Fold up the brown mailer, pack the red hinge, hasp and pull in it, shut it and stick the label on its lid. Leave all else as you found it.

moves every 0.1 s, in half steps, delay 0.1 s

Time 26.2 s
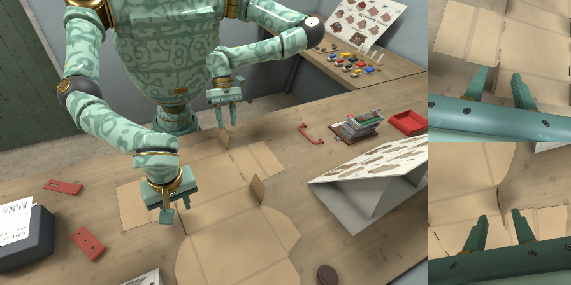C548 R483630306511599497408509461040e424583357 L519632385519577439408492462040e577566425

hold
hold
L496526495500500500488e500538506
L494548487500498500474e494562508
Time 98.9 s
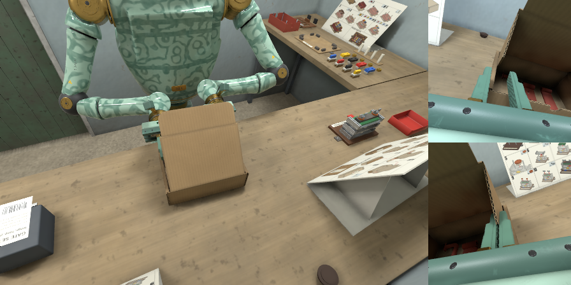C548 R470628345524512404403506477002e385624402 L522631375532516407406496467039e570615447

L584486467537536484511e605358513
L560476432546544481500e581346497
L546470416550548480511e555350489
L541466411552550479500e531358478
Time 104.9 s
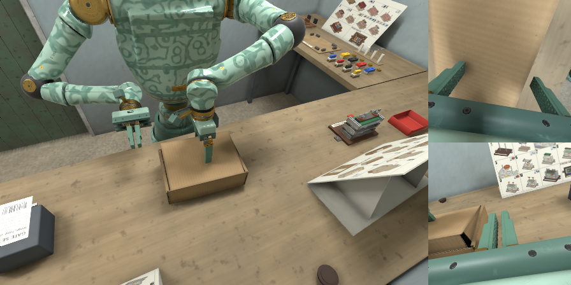C548 R448625353530513406405499470008e360611405 L498636362504599489471512595108e554558405

L500524506e495508497
L499522504
L501510502
L501486502
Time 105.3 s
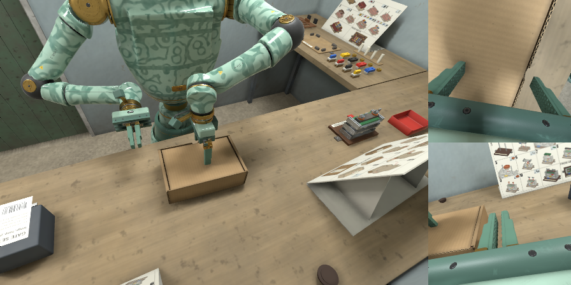C548 R448625353530513406405499470008e360611405 L498639363504599489471512595108e553560405

L501460502
L500432500
L499430503
L501456502
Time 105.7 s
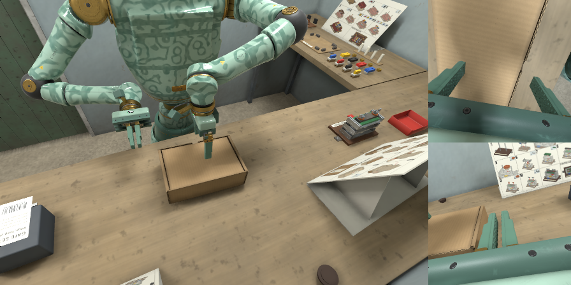C548 R448625353530513406405499470008e360611405 L498630363503599490471511595108e554555406

R500500500502500499500 L500486500
hold
hold
L538498526499470503500
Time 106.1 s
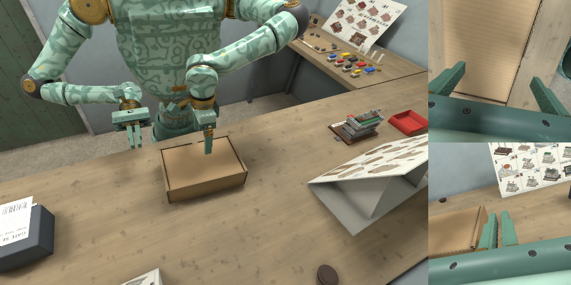C548 R448625353530514406405499470008e360611405 L498626363503599490471510595108e554552406

L575494550499442504500
L594492562498428507500
L592492565501426508500
L590494564501426508500
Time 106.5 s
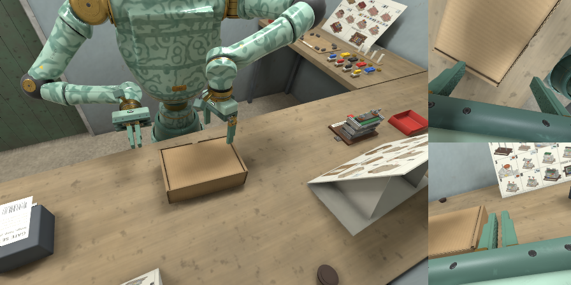C548 R448624353530514406405499469008e360611405 L512625372503599490437510577108e566547413

L590494564500426506500
L592494565500426506500
L592492565502426506500
L590492564502426506500
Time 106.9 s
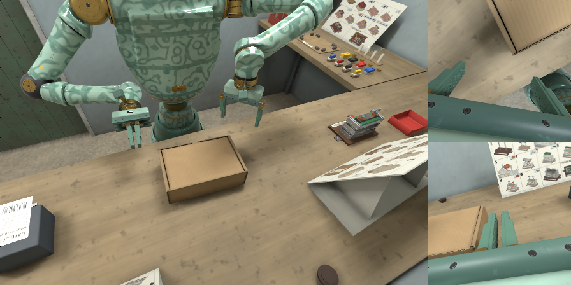C548 R448625353530514406405499469008e360611405 L531624386503599490406506534108e582543429

L590494564500428506500
L590494564500428506500
L585494561500432506500e549526612
L553496540501456504500e530526574
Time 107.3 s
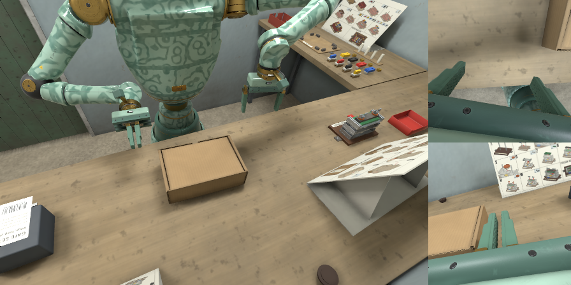C548 R448624353530514406405499469008e360611405 L549622399502600491401501483108e594543450

L522500516503482501500
L503500501502496499500
hold
hold
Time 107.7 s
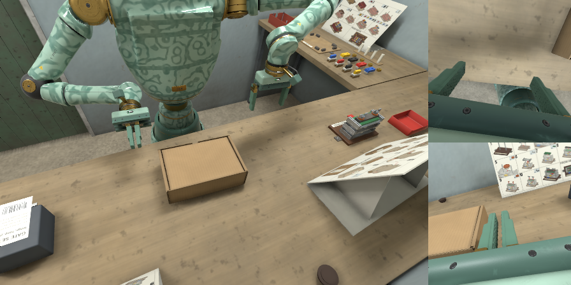C548 R448625353530514406405499470008e360611405 L554622402502600492405500470108e598546460

hold
hold
B498498495
L500500500 B494491480
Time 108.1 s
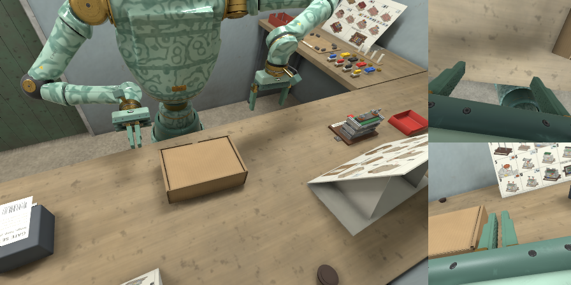C548 R448625353530514406405499470008e360611405 L554622402502600492405500470108e597546459

B489482464
B486477455
B487479457
B492486471
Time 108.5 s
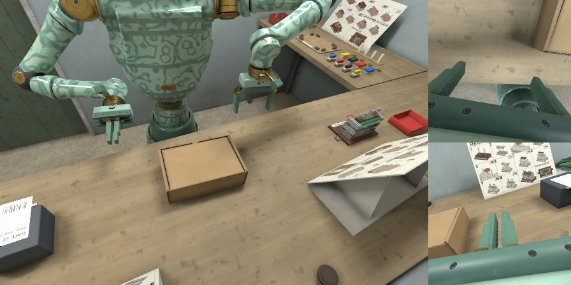C548 R426625357520514403402499480008e347612416 L537622395502600492402500480108e588546449

hold
hold
hold
hold
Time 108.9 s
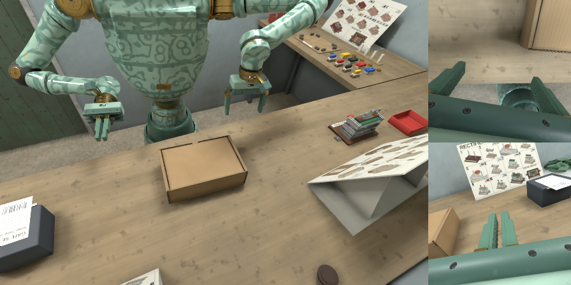C548 R420625359517514402401499483008e340611423 L532622393501600492401500483108e583546444

R474504483500494525503
R450506463500488552511
R435508454500484565500
R435508456502484566508
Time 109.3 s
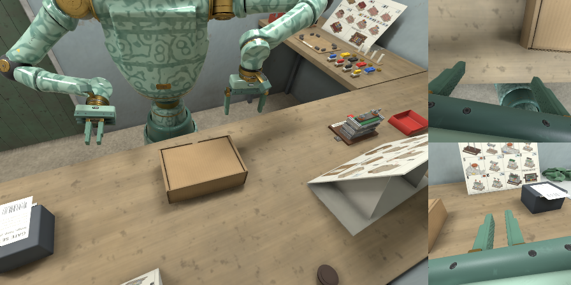C548 R414625354518518403405476478019e335605421 L532622393501600491401500483108e583546444

R435508456502484565500
R435508456502484565507
R433508456500484565500e473436496
R433508456500484565500
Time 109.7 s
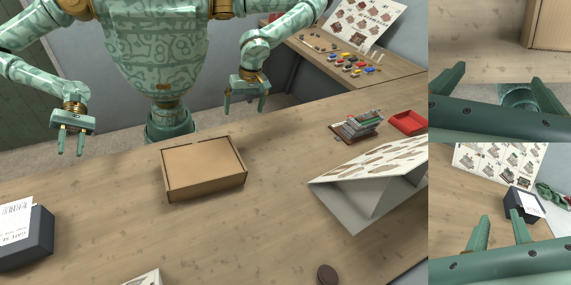C548 R400627345518527406430437468034e327590420 L532622393501600491401500483108e583546444

R433508454502486565500
R435506456502486565500
R435506456502484565500
R433508456501484567503
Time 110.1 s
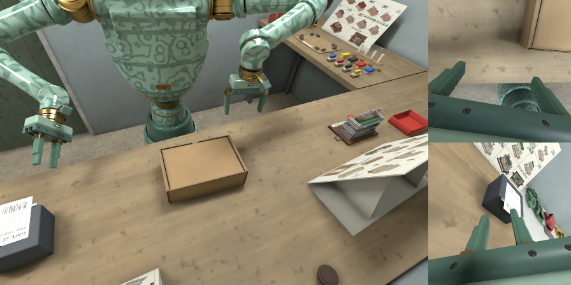C548 R387629335514535407469413462034e323581420 L532622393501600491401500483108e583546444

R431506455501484567500
R438506459501486561500
R460502475500492538500
R485500492500496515500
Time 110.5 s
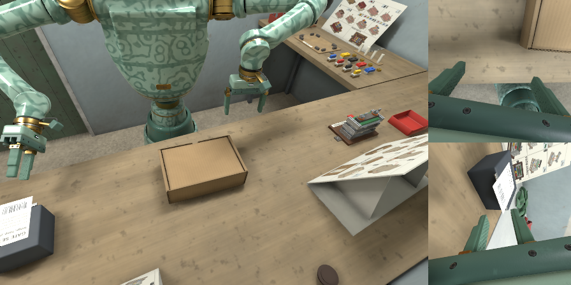C548 R374630326506540409514409461037e322577420 L532622393501600491401500483108e583546444

hold
R500500500
hold
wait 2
R513512462501502502500
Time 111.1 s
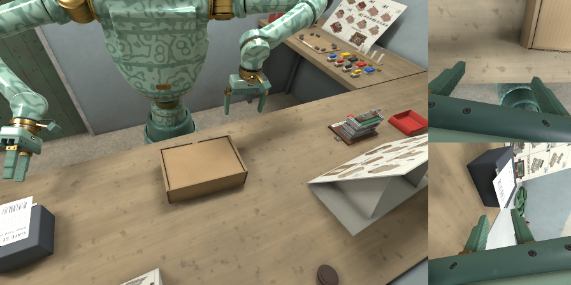C548 R373630326506540409516409461037e322576420 L532622393501600491401500483108e583546444

R525522427
R529522426500502500500e542530442
R520516450
R512508473
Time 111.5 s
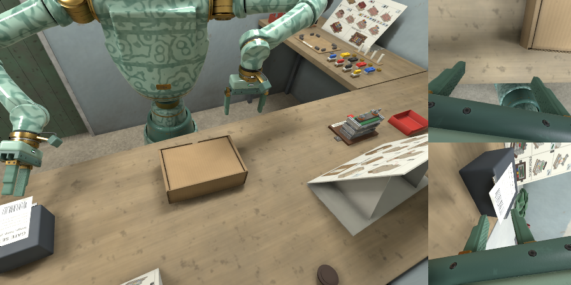C548 R377634315505541409517410461037e328581412 L532622393501600492401500483108e583546444

R506504486498500501463
R502500493
R501502497
hold
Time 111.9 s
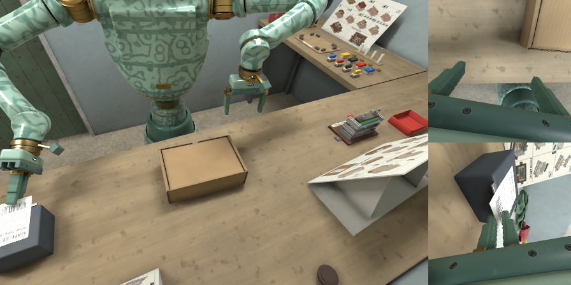C548 R378634311505539408516409462002e330583409 L532622393501600491401500483108e583546444

R500512500504500501500
hold
hold
R500504500
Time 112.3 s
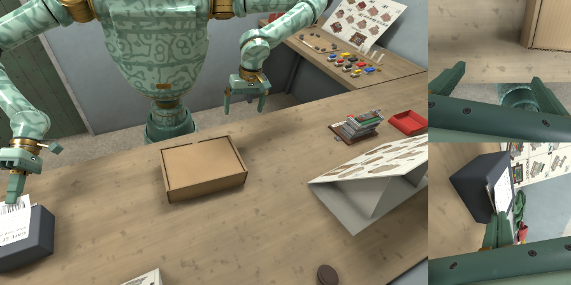C548 R378633311505539408516409463000e331583409 L532622393501600491401500483108e583546444

R500494500
R500478500
R500458500
R501442502
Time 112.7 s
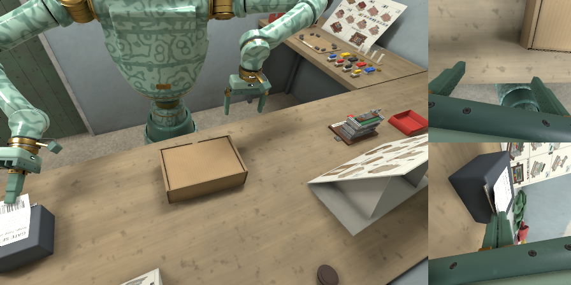C548 R378632310505540408516409461000e330581409 L532622393501600492401500483108e583546444

R501432502
R499426498
R499428498
R500454500
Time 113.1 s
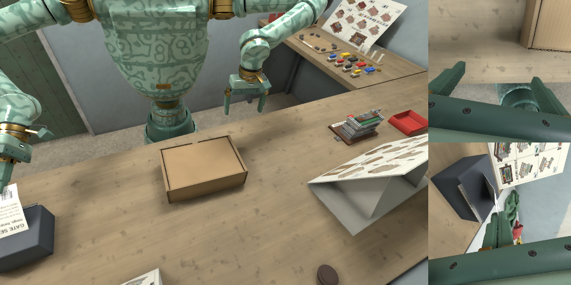C548 R378618311505540409517409461000e327576410 L532622393501600491401500483108e583546444

R501482502
R500498500
hold
R509500501 L501500496500504500486
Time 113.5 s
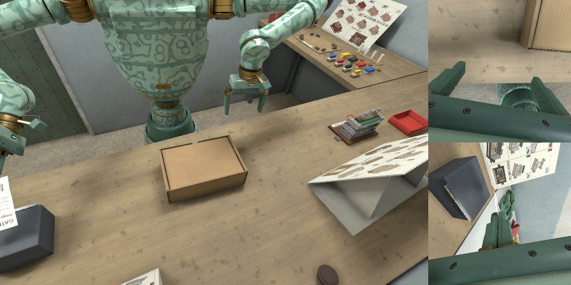C548 R378612311505540409517409461000e327574411 L532622393501600491401500483108e583546444

R548500518500502500500 L507500468503526503500
R593502535e530518461 L513498437509550508460
R619500544500502500500 L514498420509564510464
R623498544500504500500 L511494417509566510460
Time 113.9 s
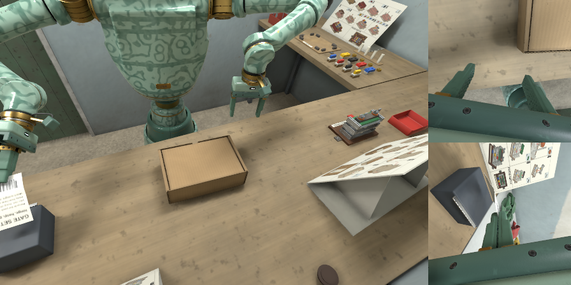C548 R387613314504540409516409461000e329576407 L533622387498600495400498501064e582547441

R622498547 L503490419509566508464
R622498547e580546441 L493488420509566508472
R622498545498502501500e591546443 L479486423507566510500
R620498546498504501500e603550448 L466486427507566510500
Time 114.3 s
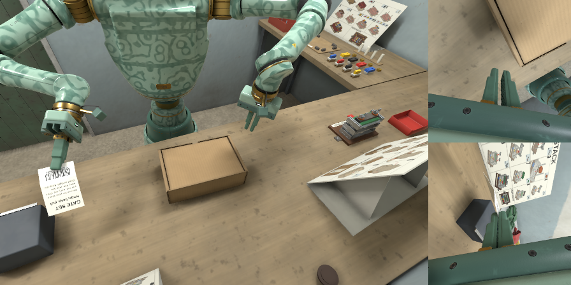C548 R413612324503541409516410460000e343584395 L535620370491599506412489546000e575548427

R620498547500504500500e612554458 L452486436507566508500
R620496546e620556468 L441490446509568508500
R620498546500502500500e626556480 L433496454509566508500
R620498546498504501500e630552494 L433504467509562508500
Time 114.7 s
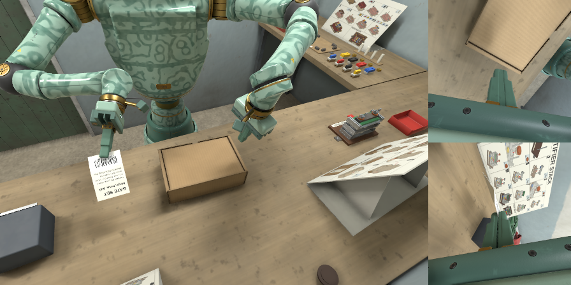C548 R438612333501541409515410460000e366595386 L526618356489598518444479580000e560551411

R620498547e634546505 L455504483504540505500
R620496547500502500500e633536514
R621498549500502500500e631526523
R620500547e627514530
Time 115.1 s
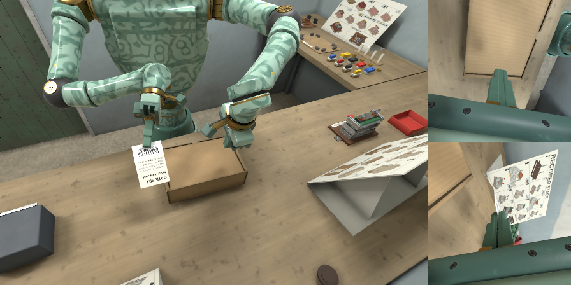C548 R463612343498541409514410460000e394605387 L516618352492596525471474592000e549554403

R618506546499502498500e622504534
R608510543499502498500e610494534
R570508528 L500500500
R527502512
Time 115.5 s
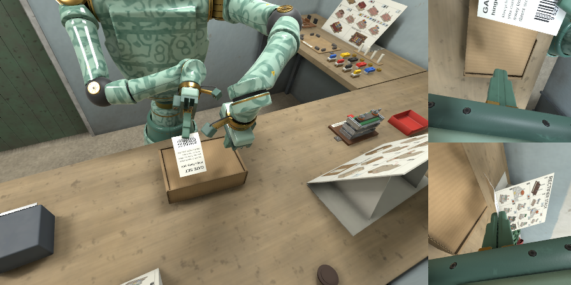C548 R487613352496541409513410459000e419606394 L517618352492597525471474592000e550554403

hold
hold
hold
hold
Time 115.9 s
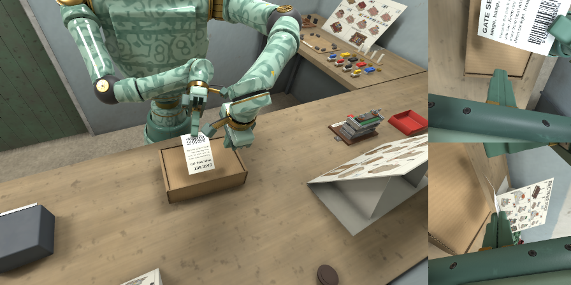C548 R490614354497540409513409459000e422606395 L516618351492597525470474592000e549554403

R497518505 L477502499
R495536512498500501500 L455506498
R491544518 L442510497
R492540521 L442510497
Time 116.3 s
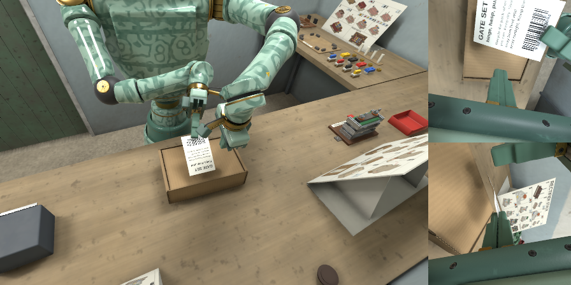C548 R490617355497540408513409460000e422607396 L512619351492597525470474592000e547554402

R493538523 L444508497
R493538523 L445510499500502500500
R493540519 L448520502
R496538514e496510506 L455532504
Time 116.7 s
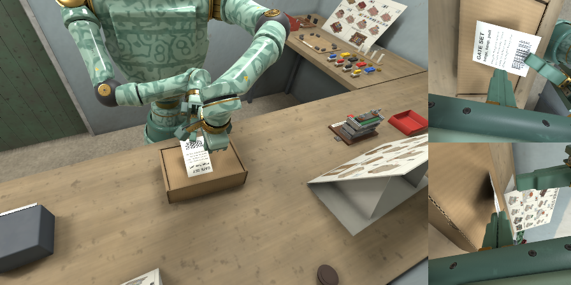C548 R489626359497540408513409460000e420612399 L501621350492597525471474592000e540556399

R497534509e497504503 L470546510500500500500
R498526507e499504503 L486556515
R499516504 L495554512
L499544504
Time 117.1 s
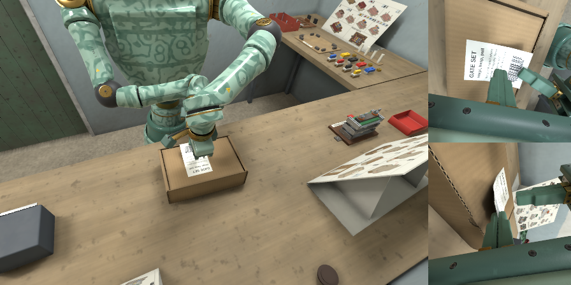C548 R488633361497539408513409460000e419613400 L494630352492597525471474592000e536561397

L500530500e496514499
L498522501e496506499
hold
hold
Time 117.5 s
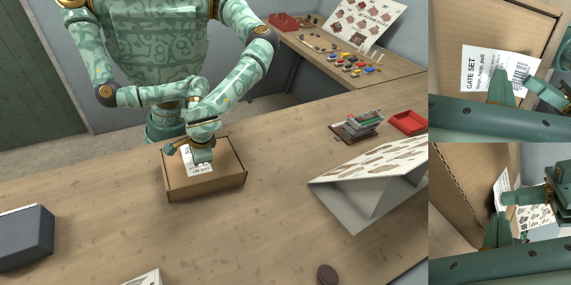C548 R488633362497540408513409460000e419613400 L494637353492597525471474592000e536564397

hold
L501506497
R501498502500500500500 L504504492
L507504481
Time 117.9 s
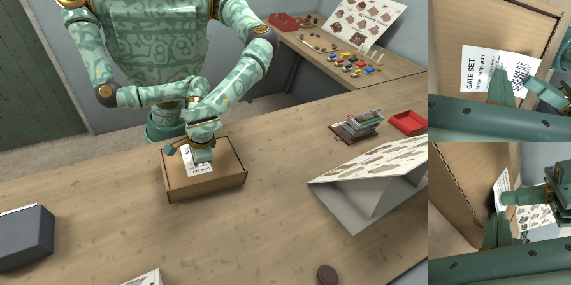C548 R488634361497540408513409460000e419613400 L494637353492597525471474592000e536564397

L511504469
L512504465
R499498503500500500512 L512502465
R499496503 L509502468
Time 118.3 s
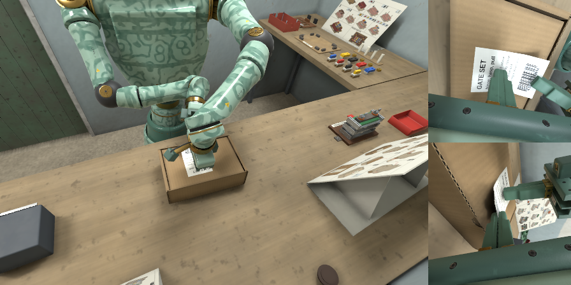C548 R488633362497540408513409460000e419613400 L495637348492596526471473592000e531566396

R499494503 L508502472
R499492504 L505504482
R499494509
R495496518
